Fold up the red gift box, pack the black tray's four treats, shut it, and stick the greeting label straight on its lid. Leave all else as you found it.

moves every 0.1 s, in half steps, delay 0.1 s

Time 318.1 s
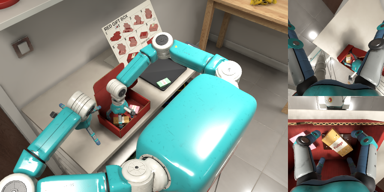C550 R465743420499600499401499489099t500444623i555500623m500556623r444500623e518668465 L431694375470593524428462558126t500605599i604500600m500396600r396500600e415657299

R519432504
R537438521
R555456540e546464545
R568478558e563472556
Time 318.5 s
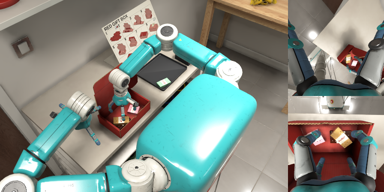C550 R471730423499600499401499489099t500444623i555500623m500556623r444500623e522660469 L431694375470593524428462558126t500605599i604500600m500396600r396500600e415657299

R573494567
R574498569
R575496570
R577496569
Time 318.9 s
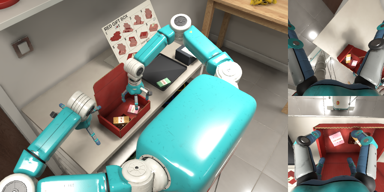C550 R486728438499600499401499489099t500444623i555500623m500556623r444500623e537656482 L431694375470593524428462558126t500605599i604500600m500396600r396500600e415657299

R574496569
R572496570e594488533
R568500574e593490526
R563502578e592496519
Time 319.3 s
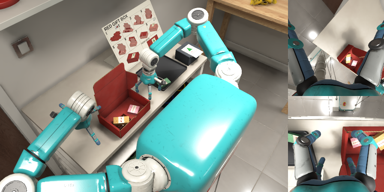C550 R501728451499600499401499489099t500444623i555500623m500556623r444500623e558654492 L431693375470593524428462558126t500605599i604500600m500396600r396500600e415657299

R556506581e587502513
R547510586e580502508
R542512590
R539514590502498499500
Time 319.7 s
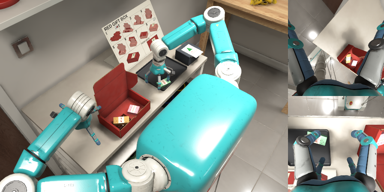C550 R514730472499600499401499489099t500444623i555500623m500556623r444500623e578654495 L431694375470593524428462558126t500605599i604500600m500396600r396500600e415657299

R534514581
R530514561
R523510536
hold
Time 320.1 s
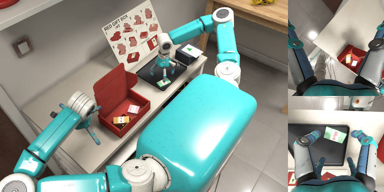C550 R521734487500600499401499488099t500444623i555500623m500556623r444500623e589656495 L431694375470593524428462558126t500605599i604500600m500396600r396500600e415657299

R501498502
hold
hold
R498520501
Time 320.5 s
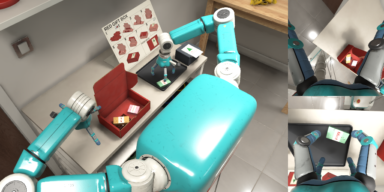C550 R522734489500600500401500488099t500444623i555500623m500556623r444500623e590656495 L431694375470593524428462558126t500605599i604500600m500396600r396500600e415657299

R498542504
R497552505500502500500
R497548505
R500528500500502500500
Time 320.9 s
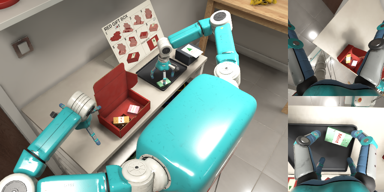C550 R521744490500600500401500489099t500444623i555500623m500556623r444500623e588660495 L431694375470593524428462558126t500605599i604500600m500396600r396500600e415657299

R502506499
hold
hold
R500506500e497494500
R500514500e493500501
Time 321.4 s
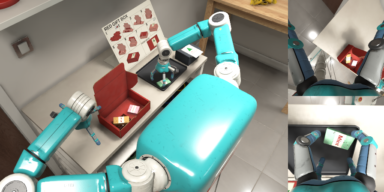C550 R521746490500600500401500490099t500444623i555500623m500556623r444500623e586662496 L431694375470593524428462558126t500605599i604500600m500396600r396500600e415657299

R502514499
R502512499
R502508499
hold
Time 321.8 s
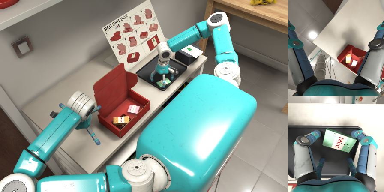C550 R521750490500600500401500490099t500444623i555500623m500556623r444500623e585663496 L431694375470593524428462558126t500605599i604500600m500396600r396500600e415657299

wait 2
Rt500505500i495500500m500496500r505500500
hold
Rm500496500r505500500
Rt500502500i495500500m500496500r505500500
Ri495500500m500496500r505500500
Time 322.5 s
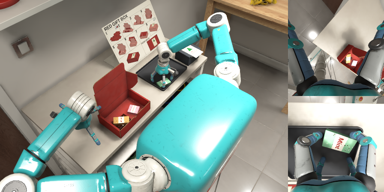C550 R521750490500600500401500490091t500449623i551500623m500553623r449500623e585663496 L431694375470593524428462558126t500605599i604500600m500396600r396500600e415657299

Rt500502500i495500500m500496500r505500500
Rt500503500i495500500m500495500r505500500
Rt500503500i495500500m500495500r505500500
Rt500503500i495500500m500495500r505500500
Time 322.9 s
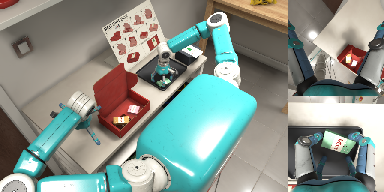C550 R521750490500600500401500490085t500450623i547500623m500549623r453500623e585663496 L431694375470593524428462558126t500605599i604500600m500396600r396500600e415657299

Rt500503500i495500500m500495500r505500500
Rt500504500i495500500m500495500r505500500
Rt500505500i495500500m500495500r505500500
Rt500501500i495500500m500495500r505500500
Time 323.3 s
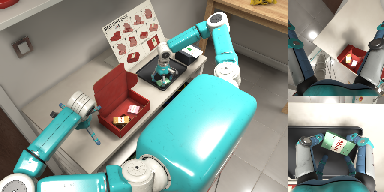C550 R521750490500600500401500490075t500454623i542500623m500543623r459500623e585663496 L431694375470593524428462558126t500605599i604500600m500396600r396500600e415657299

Rt500499500i500500499m500500499r505500500
R502498499m500501500r505500500
Rr505500500
Rr505500500
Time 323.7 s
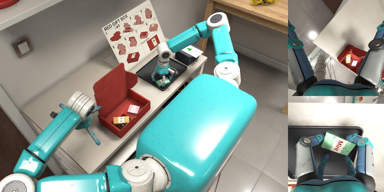C550 R521750490500600500401500490075t500454623i542500623m500542623r465500623e585663496 L431694375470593524428462558126t500605599i604500600m500396600r396500600e415657299

Ri500500501r505500500
Rr505500500
Rr505500500
Rr505500500
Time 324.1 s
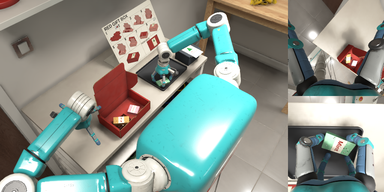C550 R521750490500600500401500490075t500454623i542500623m500543623r470500623e585663496 L431694375470593524428462558126t500605599i604500600m500396600r396500600e415657299

Rr505500500
Rr505500500
Rr505500500
Rr505500500
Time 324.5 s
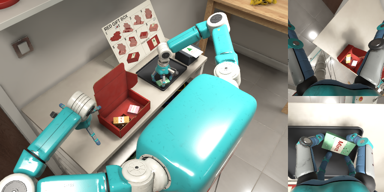C550 R521750490500600500401500490075t500454623i542500624m500543623r475500623e585663496 L431694375470593524428462558126t500605599i604500600m500396600r396500600e415657299

Rr505500500
Rr505500500
Rr505500500
Rr505500500
